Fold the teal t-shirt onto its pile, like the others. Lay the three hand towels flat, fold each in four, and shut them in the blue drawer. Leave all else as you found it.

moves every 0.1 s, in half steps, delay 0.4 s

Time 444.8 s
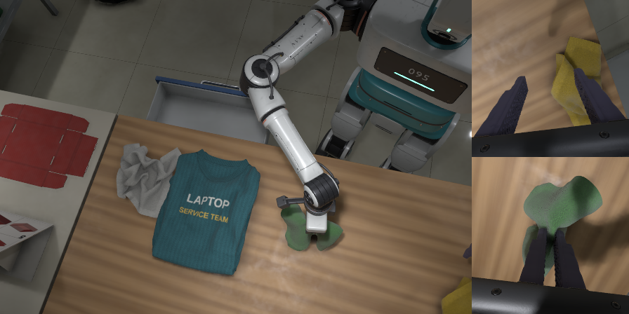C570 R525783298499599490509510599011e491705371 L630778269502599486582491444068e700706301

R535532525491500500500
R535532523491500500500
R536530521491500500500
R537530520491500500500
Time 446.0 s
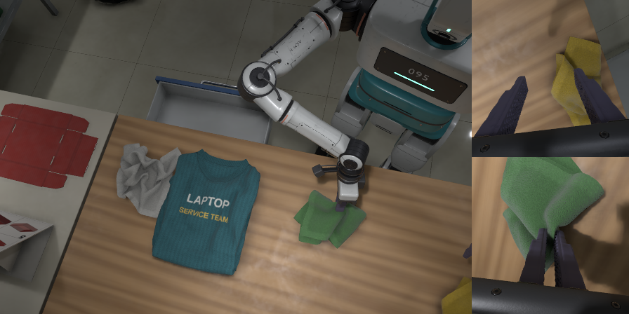C570 R548803313498596471508529595011e490714371 L630778269502599486582491444068e700706301

R542524500495500502500e526560488
R527514499e515542496
Re504514500
hold
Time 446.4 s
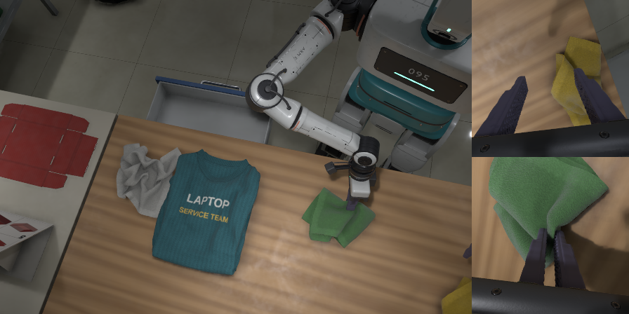C570 R557809315498595468509532594011e495721367 L630778269502599486582491444068e700706301

hold
hold
R499500497501502498510e498508504
R500500496503502499524e500516504
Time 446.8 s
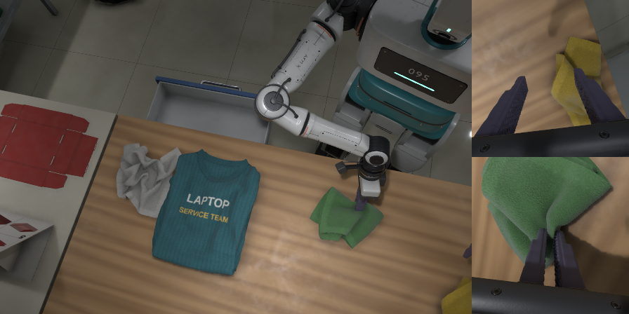C570 R563812315497594466508534594011e498729365 L630778269502599486582491444068e700706301

Re500516504
R500496500502500501519e500516504 L497500501500502500500
R499484502504500500500e497516507 L488500507503514499500
R499476506505500498507e497512507 L473500514504528495500
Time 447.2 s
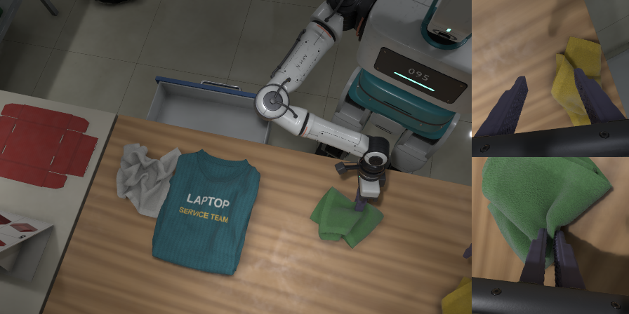C570 R563812314497594467509533594014e498729365 L630778269502599486582491444068e700706301

R500466509507500499500e494498504 L462500520505532494500
R498460510507500499500 L455500525507532494500
R493460510507500499500 L453500524504532497500
R486462511509502500500 L456500523502532501500
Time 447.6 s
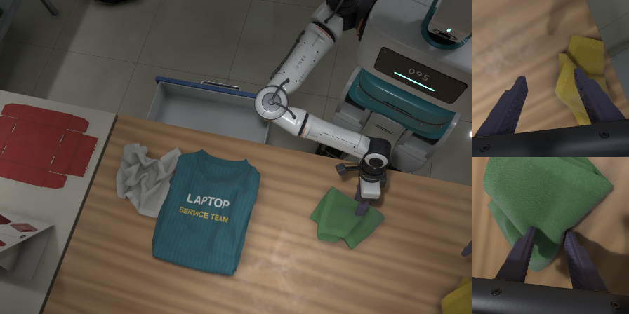C570 R563809315497595470510530595050e498734367 L627778270502599488576491435068e698704299

R478466514509502500500 L458500522501532503500
R473466516509502500500 L457500522501530503496
R466468517510502498500 L456500523501530503500
R459468516510502498500 L458500524501530503495
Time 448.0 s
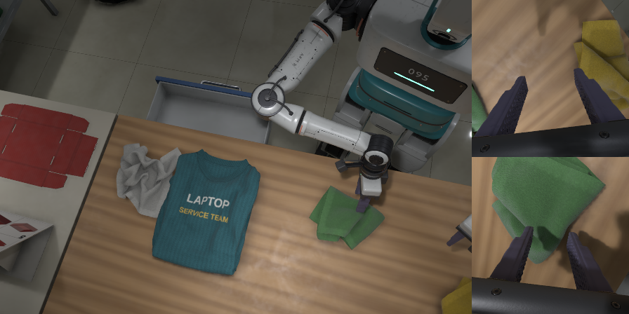C570 R562802317498597474510526596050e496731367 L618778275502599490560491420068e691701294

R457470517509500500500 L458500522499530502500
R456470519509500500500 L458500522499530502500
R454470518509502500500 L458500522501530503500
R455472516509502500503 L460500523501530503497
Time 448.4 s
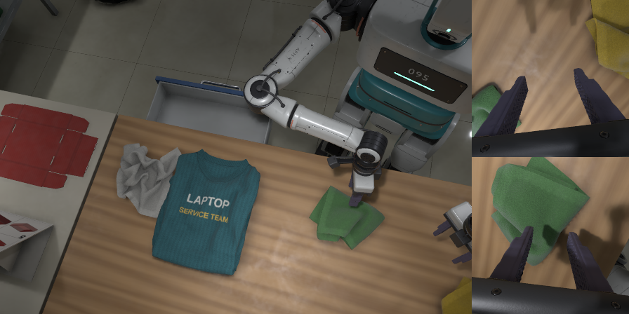C570 R555794320498598481512519598050e492726370 L609779280498600491540492409068e685698291

R458476514509502500500 L461500522501530503500
R462478511510502498500 L464500521501530503500
R463478507509502500500 L466500520501530503500
R467480504506502501500 L466500520501528503500
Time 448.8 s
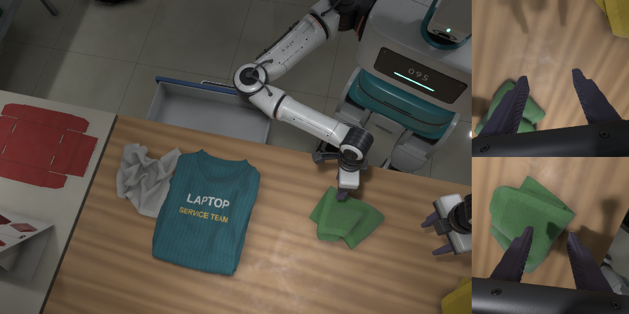C570 R545787324499599488512512598050e486722376 L600778285495599491518492402060e678697288

R468480498504502500500 L466500520501528503500
R468482494504502500500 L468500520501528503496
R468484489504502500500 L471500519501528503500e476494495
R468484487504502500500 L471500519502528505495e479494497
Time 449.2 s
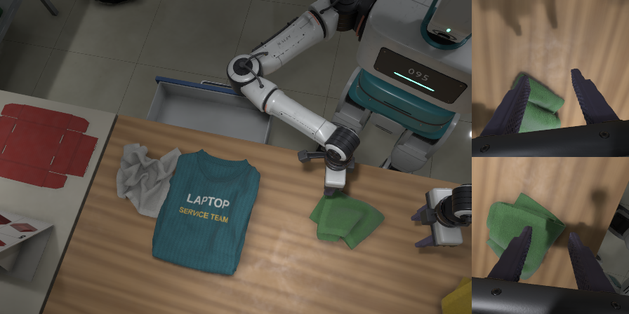C570 R537782326499600494514506599053e483719381 L592779290492599493495493400060e671696285

R467484485504504500500 L471500519502528505500
R472488485504504500500 L476500518501526503500
R483494490 L486500511499516502500
R495498496 L494500504500506500500
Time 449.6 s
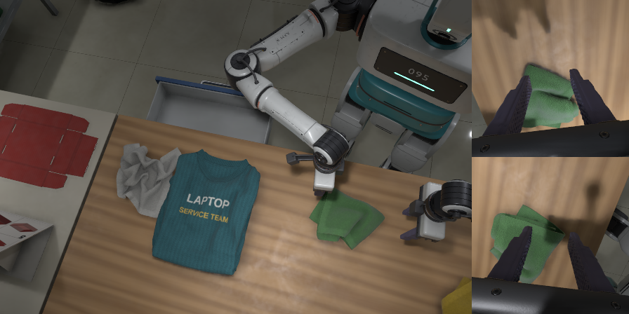C570 R530778324500600498515502599053e481717383 L585778294489599496474493404055e665696284

hold
R500500500
hold
hold
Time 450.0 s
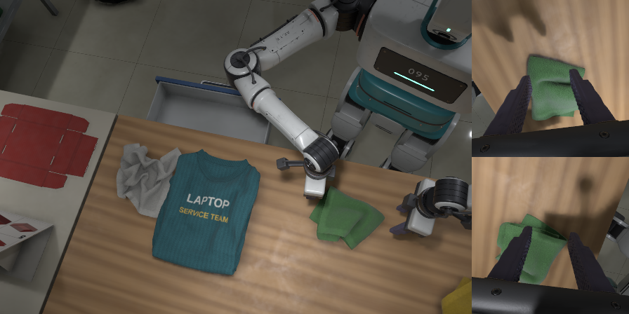C570 R525776322500600500517500599053e481716383 L581779297486599498459493409055e662695283

L501500498
hold
L501500498
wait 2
B500500504
B500500517
B500500533
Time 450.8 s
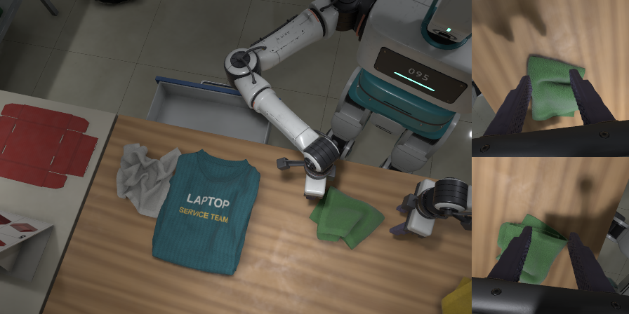C570 R525776322500600500517500599053e481716383 L581779297487599499459493409055e662695283

R503500499 L504500500 B500500548
R503500499500498500500 B500500559
R503500499 B500500565
B500500565
B500500559
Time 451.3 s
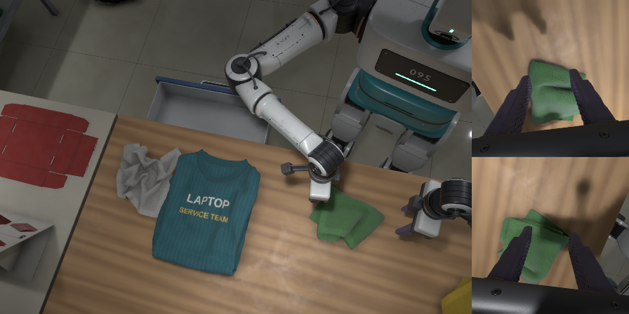C570 R529776318500600500512500599053e482716377 L586779296487599498464493407055e667695286

B500500549
B500500535
R497500501 L498500499500500500500 B500500518
hold
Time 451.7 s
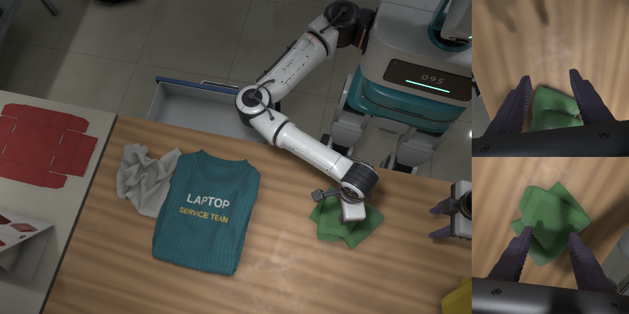C570 R546776305500600500492500600053e489716354 L607779294487599496482493402055e688696300

R497500501
hold
R500500500 L500500500
hold
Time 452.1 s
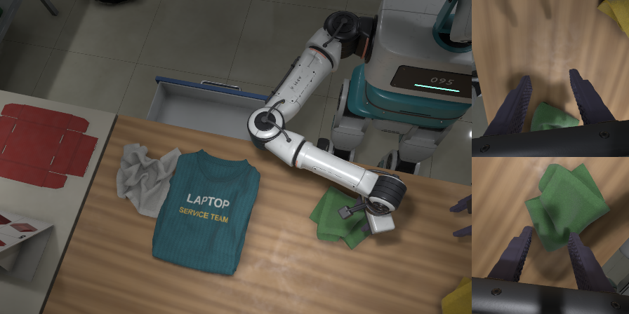C570 R558776299500600500481500598053e495716341 L619779295488599494493493400055e699696310

hold
R490508502500488500496 L503496499499500502500
R482516505500474500493 L505492498498502504497
R480520506500470500500 L505488498498502504500
R478518505500470500497 L504488500498502504500
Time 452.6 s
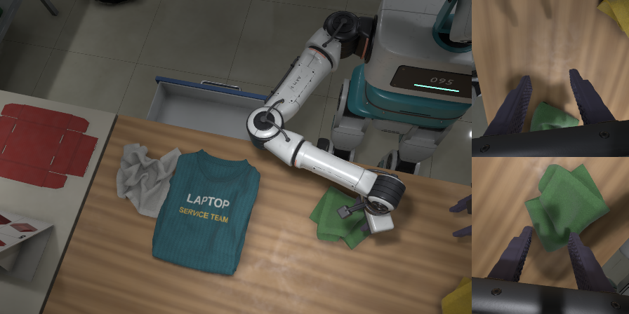C570 R557776299500600500481500598053e495716342 L618779295488599494493493400055e699696310

R480518506500470500500 L507490499496502503500
R480520506500470500500 L507490499496502503500
R480520506500470500500 L507490499498502504500
R478520505500470500495 L504490500498502504497
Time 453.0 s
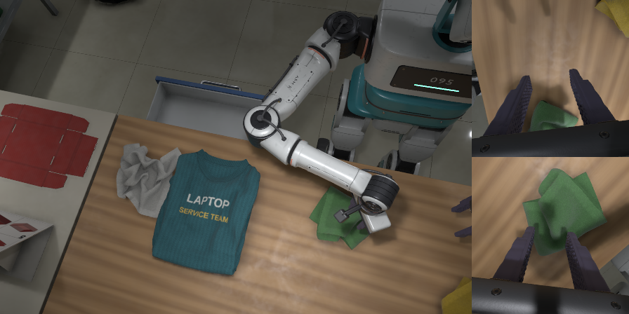C570 R553780300500600500464500593043e492718344 L619777295485599493492492401052e702696312

R480518506500472500500 L504490500498502504500
R480518506500472500497 L505490498498502504500
R480518506500470500500 L505490498498500504500
R478520505500470500497 L505490498498500504500
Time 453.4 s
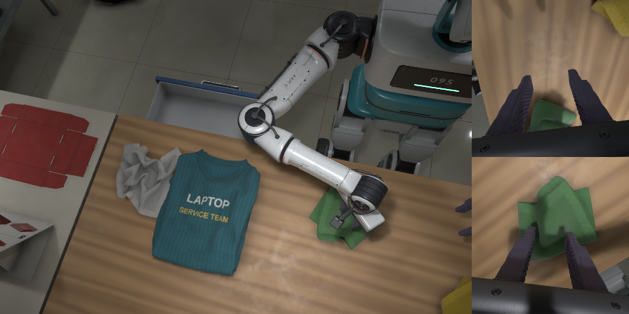C570 R549783301500600500446500584043e489719347 L621775295483598492491490401052e705696314

R478520505500470500500 L507490499498502504500
R480520506500470500497 L507490499496502503496
R479518508499472502500 L507490499496502503500
R480518506499472502497 L505490498498502504500
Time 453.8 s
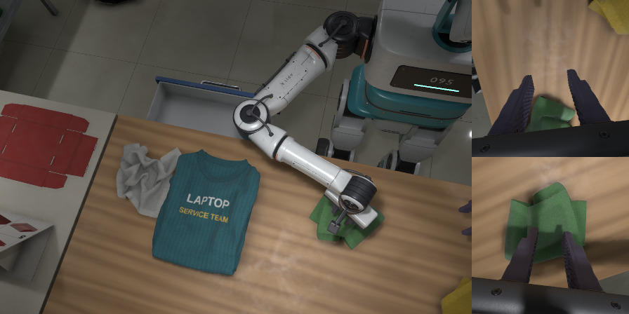C570 R545787303501600500428500570035e486721350 L622772294480598490490488401049e708696316

R478518505500470500500 L505488498498502504500
R478518505500470500497 L505488498498502504500
R480520506500470500500 L505490498498502504500
R480520506500470500497 L507490499498502504497
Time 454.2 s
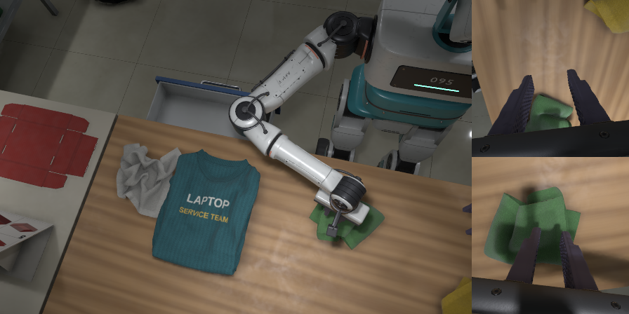C570 R539792304500600500413500550026e483723354 L623770294477597488489486402049e712697319

R480518506500472500500 L507490499498500504500
R478518505500472500497 L504490500498500504500
R480518506500470500500 L504490500496502503500
R480520506500470500497 L505490498496502503500
